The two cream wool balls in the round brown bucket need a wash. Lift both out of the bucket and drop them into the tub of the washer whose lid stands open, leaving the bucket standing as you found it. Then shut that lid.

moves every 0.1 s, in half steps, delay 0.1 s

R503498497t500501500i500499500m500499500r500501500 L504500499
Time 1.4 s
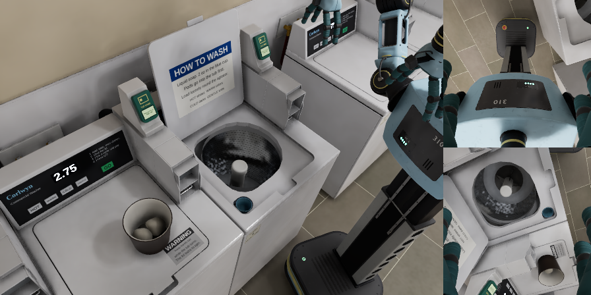C550 R589649505500600500536500407112t519434631i519566631m481566631r481434631e652631529 L622630407500600500465500593112t519566631i519434631m481434631r481566631e673614363

R495506491497496505500t500512500i500488500m500488500r500512500
R480516480492492515500
R456534461485484529500t500511500i500489500m500489500r500511500
R434550443475476542500t500511499i500490499m500490499r500510499
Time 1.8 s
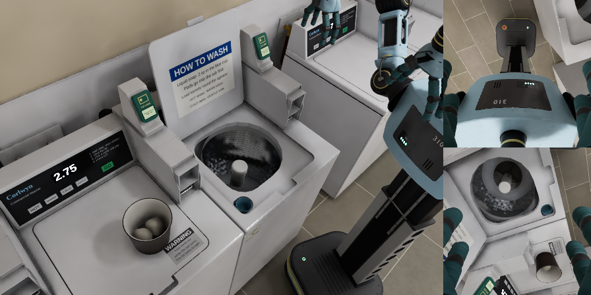C550 R587650503497600498538499407094t519445631i519556632m481556632r481444632e651631530 L623630408500600500464500593112t519566631i519434631m481434631r481566631e673614363

R415564428469468553500t500511500i500490500m500490500r500511500
R403574417464464559500t500511500i500489500m500489500r500511500
R395578410460462565500t500512500i500489500m500489500r500511500
R393578404460460568500t500512500i500489500m500489500r500511500
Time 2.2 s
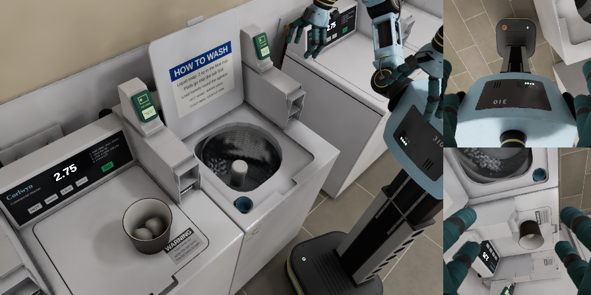C550 R574660493473594481552497415070t519458631i519544631m481544631r481456631e649640536 L623630408500600500464500593112t519566631i519434631m481434631r481566631e672614363

R392576400460458568500t500506500i500489500m500489500r500511500
R392572397462458569500t500505500i500496500m500496500r500505500
R391568393459458569500i500495500m500495500r500505500
R390562391460460570500t500504499i500496499m500496499r500504499
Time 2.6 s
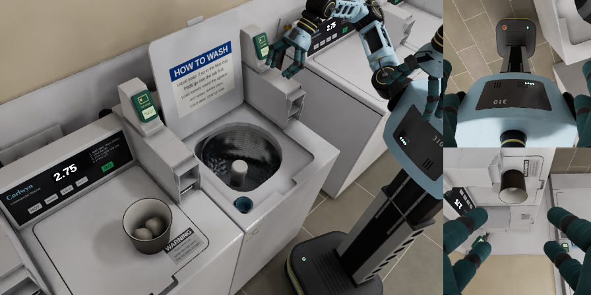C550 R556672479451575455569502428051t519467631i519535631m481535631r481466631e642656544 L622630408500600500464500593112t519566631i519434631m481434631r481566631e673614363

R389556390476462565500t500509498i500486497m500486497r500513497
R386550387499470558500t500503499i500495499m500495499r500505499
R385544382525478552500t500498500i500501500m500501500r500499500e332642435
R381538378546486548500t500495501i500505501m500505501r500495501
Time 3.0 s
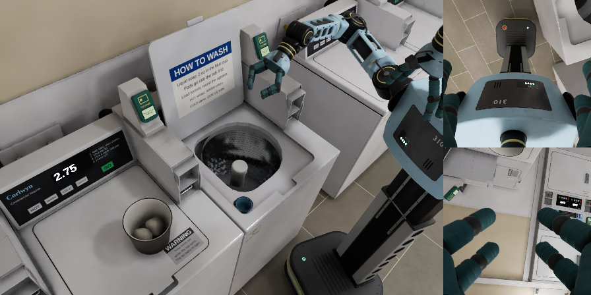C550 R538680462442552437579519442037t519473630i519526630m481526630r481474630e630669544 L623630408500600500464500593112t519566631i519434631m481434631r481566631e673614363

R379528375557492546500
R379520366564496545500
R383512361566496544500
R386508358569496544500
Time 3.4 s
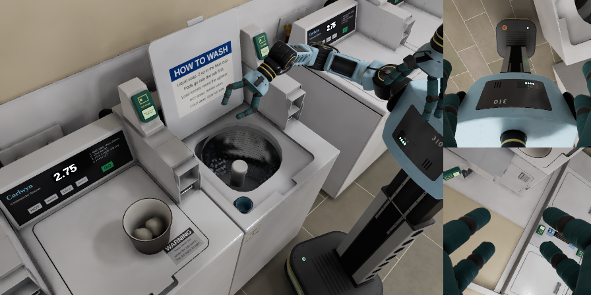C550 R516686442433554450574554459045t519469631i519531631m481531631r481469631e599691520 L622631408500600500464500593112t519566631i519434631m481434631r481566631e673614363

R386506358569496544500
R385508361570496546500
R386508366567496545500
R391508374565494542500
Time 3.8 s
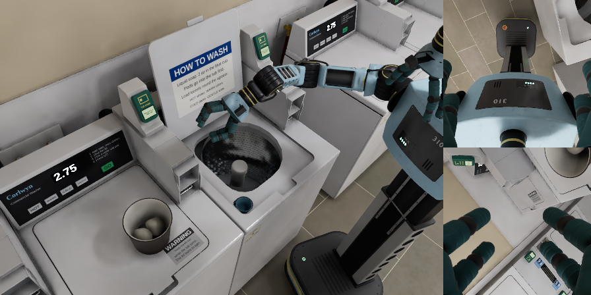C550 R498688421422553466560578485046t519469631i519531631m481531631r481469631e586689493 L623630407500600500464500593112t519566631i519434631m481434631r481566631e673614364

R408506391555496537500
R431502415544496531500
R457500442531498521500
hold
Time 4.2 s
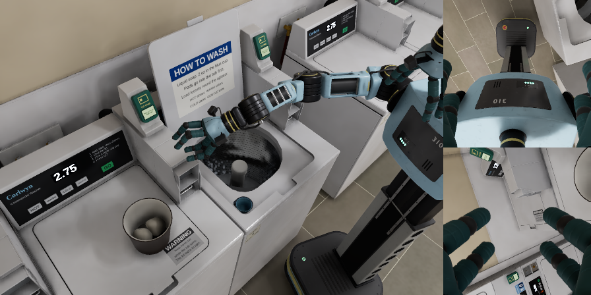C550 R485689408415548476548588506046t519469631i519531631m481531631r481469631e584684476 L622631407500600500464500593112t519566631i519434631m481434631r481566631e673614364

hold
hold
hold
hold
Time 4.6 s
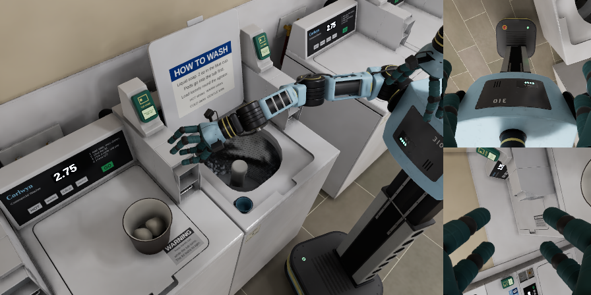C550 R484688405414546478545589511046t519469631i519531631m481531631r481469631e585681469 L623630407500600500464500593112t519566631i519434631m481434631r481566631e673614364

hold
hold
hold
R507496499
hold
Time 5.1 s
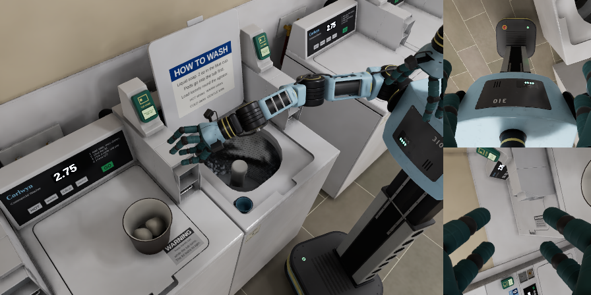C550 R483688405414546478544589511046t519469631i519531631m481531631r481469631e585681469 L622631407500600500464500593112t519566631i519434631m481434631r481566631e673614364

hold
R506498500
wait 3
L504500499
R506504500e500504497 L504506499e497508500
R506514500e500514497 L504516499e497518500
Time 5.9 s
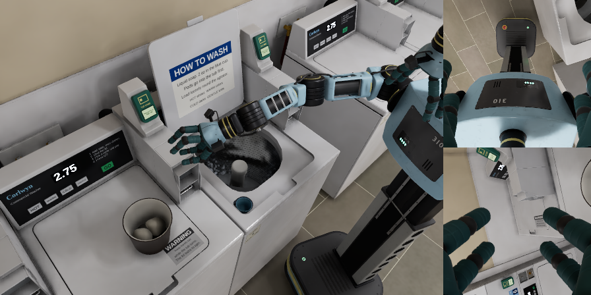C550 R484688405414546478544589511046t519469631i519531631m481531631r481469631e585681469 L622631407500600500464500593112t519566631i519434631m481434631r481566631e673614364

R503526500e500526497 L504526499e497530500
R503538500e500538497 L504538499e496542501
R503548500e502550496 L502550499e497552500
R504560499e500558497 L502560499e497558497
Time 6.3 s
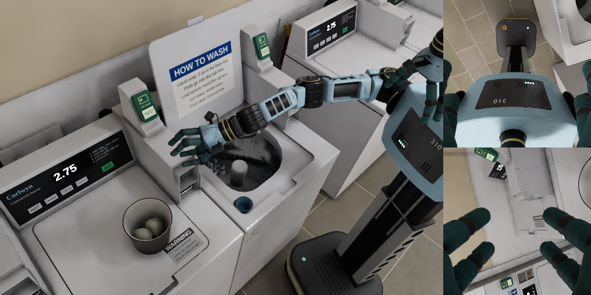C550 R484692405414546478544589511046t519469631i519531631m481531631r481469631e585684469 L623634407500600500464500593112t519566631i519434631m481434631r481566631e673617363

R504570499e502566499 L504570499e499560493
R504570499e502566499 L504570499e499560493
R504566499e500564497 L504568499e498560494
R504556499e500558497 L504558499e497560500
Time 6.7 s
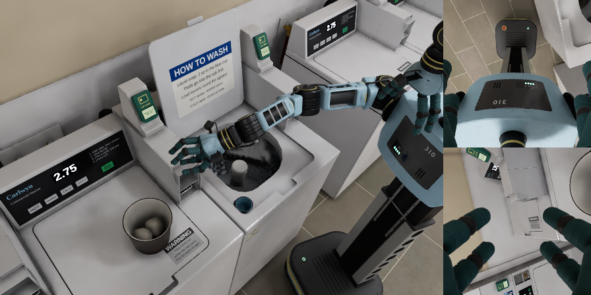C550 R484702405414546478545589511046t519469631i519531631m481531631r481469631e585694469 L622644407500600500464500593112t519566631i519434631m481434631r481566631e673625363

R504554499e500558497 L504556499e496560501
R503554500e500558497 L504558499e497560500
R503556500e500558497 L503558500e496560501
R503558500e500558497 L503560500e497560500
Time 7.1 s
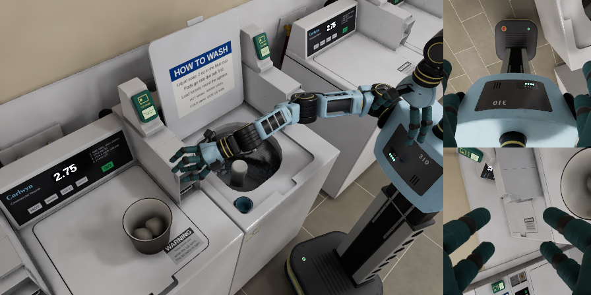C550 R484711405414546478544589511046t519469631i519531631m481531631r481469631e585703469 L623653407500600500464500593112t519566631i519434631m481434631r481566631e673634362

R504556499e500558497 L503558500e496560501
R504558499e500560497 L504560499e497560500
R506556500e500560497 L504558499e497560500
R506556500e500560497 L504556499e497560500
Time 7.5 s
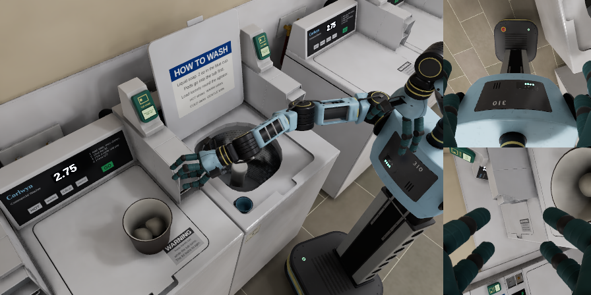C550 R484720405414546478544589511046t519469631i519531631m481531631r481469631e585712469 L622662407500600500464500593112t519566631i519434631m481434631r481566631e673643362

R503554500e500558497 L504554499e496560501
R503556500e502558496 L504558499e497560500
R503556500e500558494 L503558500e496560501
R504558499e500558497 L503558500e497560500
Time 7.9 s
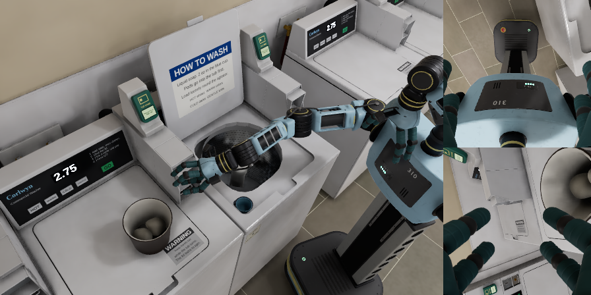C550 R484728405414546478544589511046t519469631i519531631m481531631r481469631e585721469 L623671407500600500464500593112t519566631i519434631m481434631r481566631e673652362

R504556499e500558497 L503556500e496560501
R503556500e500558497 L504556499e497560500
R503558500e500558497 L504560499e497560500
R503558500e500558497 L504558499e497560500
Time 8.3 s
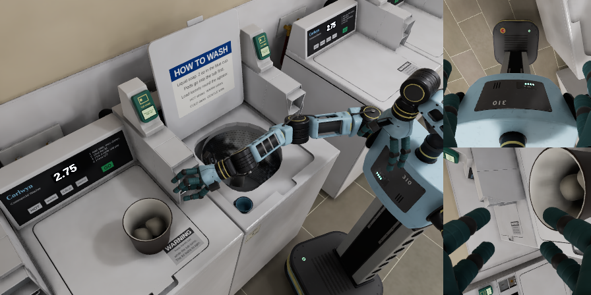C550 R484738405414546478544589511046t519469631i519531631m481531631r481469631e585732469 L623681407500600500464500593112t519566631i519434631m481434631r481566631e673663362

R504558499e500560497 L503560500e497560500
R503556500e500558497 L503558500e497560500
R503556500e500558497 L503558500e497560500
R503556500e500558497 L504558499e497560500
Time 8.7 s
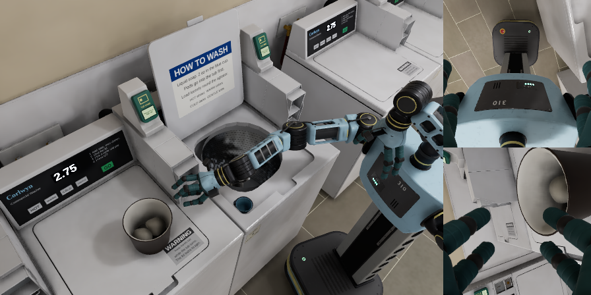C550 R484746405414546478544589511046t519469631i519531631m481531631r481469631e585738469 L623689407500600500464500593112t519566631i519434631m481434631r481566631e673670362

R504554499e500558497 L503556497e497560500
R504550499e502556496 L503552497e495560504
R504542499e500552494 L502544499e495560510
R503532500e500540494 L503532500e495546510
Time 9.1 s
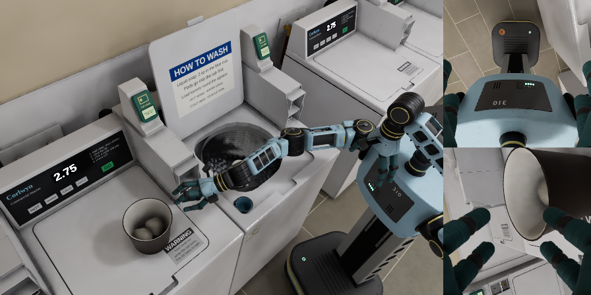C550 R484755405414546478544589511046t519469631i519531631m481531631r481469631e585747469 L623697407500600500464500593112t519566631i519434631m481434631r481566631e673679362

R503520500 L503520500e495530507
hold
hold
hold
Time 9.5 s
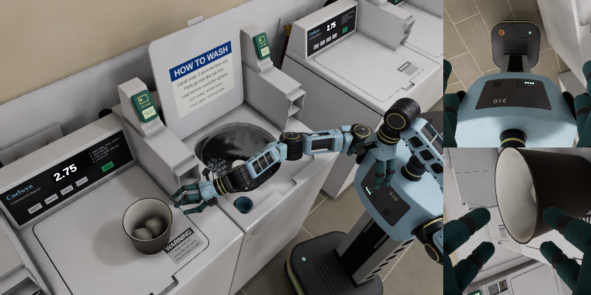C550 R484759405414546478544589511046t519469631i519531631m481531631r481469631e585752469 L622701407500600500464500593112t519566631i519434631m481434631r481566631e673685364

R503504500500500503500
R493518498500498503500 L503502500
R481536496500494506500e501504492
R471552493498492507500
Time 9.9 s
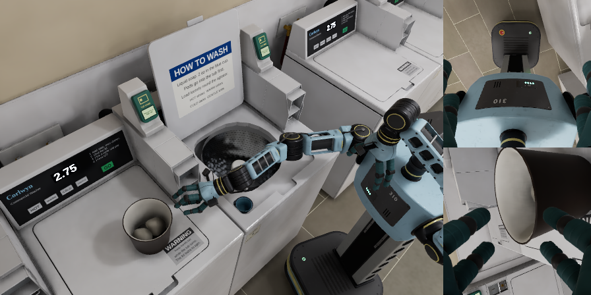C550 R484760405413545478544589511046t519469631i519531631m481531631r481469631e585753469 L623701407500600500464500593112t519566631i519434631m481434631r481566631e673685364

R462560493498490510500
R465562493498490510500
R468558493
R476550494498494507500
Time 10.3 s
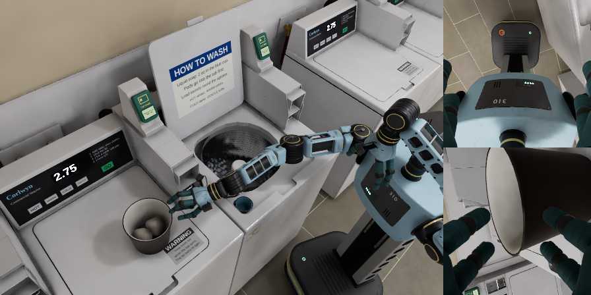C550 R478768404413542474540591512046t519469631i519531631m481531631r481469631e586754466 L622702407500600500464500593112t519566631i519434631m481434631r481566631e673685364

R485542494 L504500499
R492538496
R495532497500498503500
R497524500
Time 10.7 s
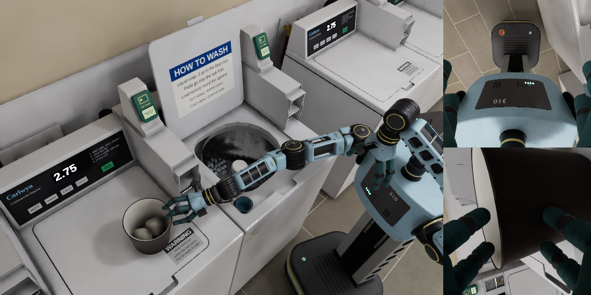C550 R474775403413539471537592512046t519469631i519531631m481531631r481469631e587756460 L623702407500600500464500593112t519566631i519434631m481434631r481566631e673685364

hold
hold
R506500500
hold
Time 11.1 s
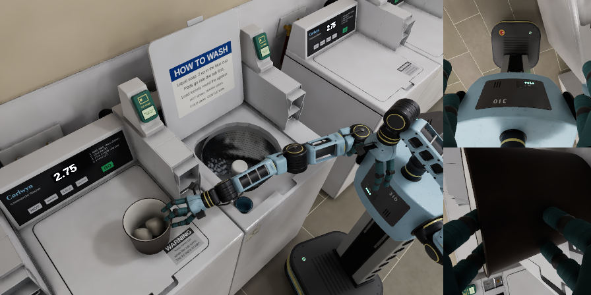C550 R473779403412538471536592513046t519469631i519531631m481531631r481469631e588756457 L623702407500600500464500593112t519566631i519434631m481434631r481566631e673685364

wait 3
R507498502
hold
hold
Rt500501500
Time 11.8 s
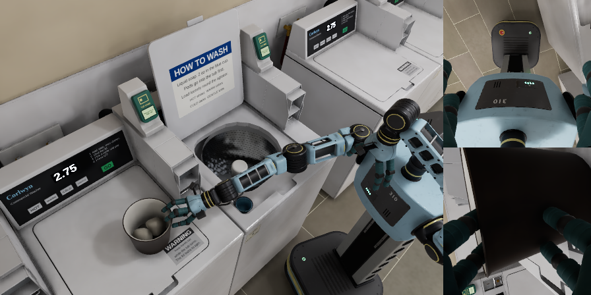C550 R474779402412539471536592513046t519468631i519531631m481531631r481469631e588756458 L623702407500600500464500593112t519566631i519434631m481434631r481566631e673685363

hold
hold
R510498502500500494500t500500501i500495500m500495500
R517498504504500489500
R521496506504500483500
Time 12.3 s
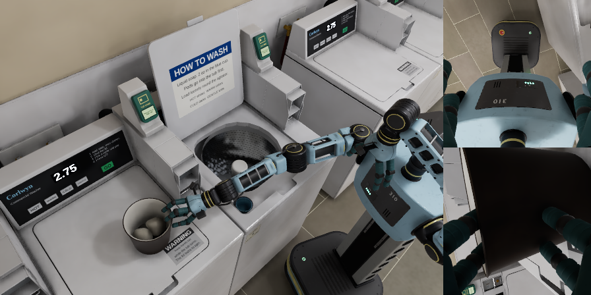C550 R474779403413540471537592513044t519468631i519529631m481529631r481468631e588756458 L623702407500600500464500593112t519566631i519434631m481434631r481566631e673685363

R524496506506500482500t500505499i500495499m500495499r500506499
R525496505506498482500t500514496i500483495m500483495r500520495
R525498505506498482500t500522493i500472489m500472489r500531490
R526500506506498482500t500521493i500472488m500472488r500531488
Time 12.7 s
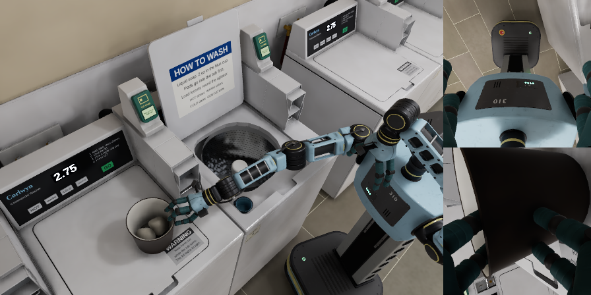C550 R477778403417548472545588515027t519475630i519518629m481518629r481476629e587755460 L623702407500600500464500593112t519566631i519434631m481434631r481566631e673685363

R526504506506500482500t500510497i500487495m500486494r500518494
R522506505506500482500t500499501i500502502m500501501r500503500
R525500505506500482500t500492503i500511505m500507503r500492503
R528500505506500482500t500490503i500514505m500511504r500489503
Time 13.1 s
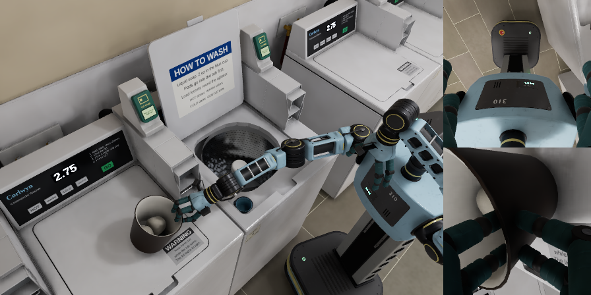C550 R480779404422557473554582518006t519484628i519506625m481508625r481488627e587754462 L622702407500600500464500593112t519566631i519434631m481434631r481566631e673685363

R528498505507500484500t500501501i500503503m500502503r500500501
R519500504505500488500t500503501i500501502m500502503r500501501
R513500502i500499501
Rt500501501i500502501m500502501r500500501
